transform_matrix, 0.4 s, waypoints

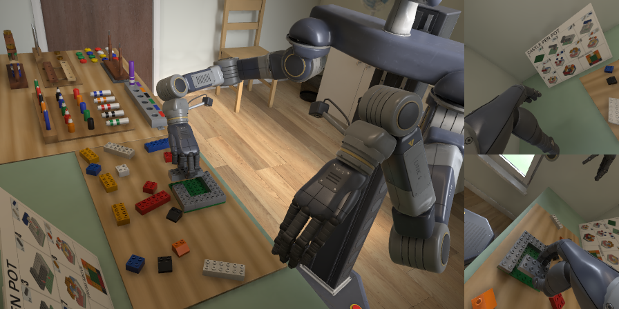R 420 -287 71, 1 0 -100, 26 96 0, 26, tips 15 26 124, 23 67 125, 6 67 125, -10 42 56, -22 42 51. L 547 186 288, 0 0 -100, -100 0 0, 96, tips 15 12 123, 21 -106 124, 4 -106 125, -13 -107 122, -28 -104 102. Base. Camera 962 393 718, -61 -57 -55, -74 66 12
right matrix: -0.965 0.262 0.013 0.420 0.263 0.965 0.002 -0.287 -0.012 0.005 -1.000 0.071; gripper: 0.026; thumb: 0.015 0.026 0.124; index: 0.023 0.067 0.125; middle: 0.006 0.067 0.125; ring: -0.010 0.042 0.056; little: -0.022 0.042 0.051
left matrix: 0.000 -1.000 -0.002 0.547 -1.000 0.000 0.001 0.186 -0.001 0.002 -1.000 0.288; gripper: 0.096; thumb: 0.015 0.012 0.123; index: 0.021 -0.106 0.124; middle: 0.004 -0.106 0.125; ring: -0.013 -0.107 0.122; little: -0.028 -0.104 0.102
base: 0.000 0.000 0.000

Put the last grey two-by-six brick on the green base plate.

right matrix: -0.970 0.244 0.001 0.412 0.244 0.970 0.000 -0.292 -0.001 0.000 -1.000 0.065; gripper: 0.011; thumb: 0.018 0.049 0.117; index: 0.022 0.056 0.122; middle: 0.005 0.057 0.121; ring: -0.010 0.043 0.056; little: -0.021 0.041 0.051
left matrix: 0.000 -1.000 -0.002 0.547 -1.000 0.000 0.000 0.187 0.000 0.002 -1.000 0.287
